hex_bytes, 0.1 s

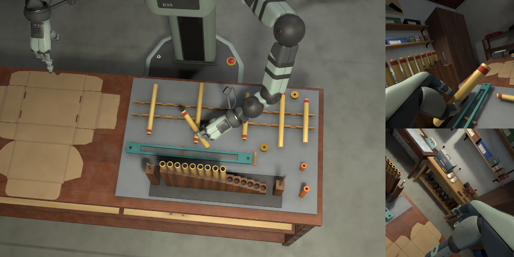R -431 1130 619, 0 100 0, -10 0 -100, 60, tips 13 -11 103, 13 88 104, 5 37 63, -9 34 56. L -57 1520 528, -69 72 8, 51 40 76, 6, tips 13 -26 104, 13 -51 105, 6 -37 53, -8 -35 47. Base. Camera 1664, -5 94 33, 100 5 0

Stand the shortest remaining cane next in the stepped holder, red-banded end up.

8008008008008008004178008008008008008008008008008008008007987977478E48876F5FFF800800800800800800800800800800800800800800800
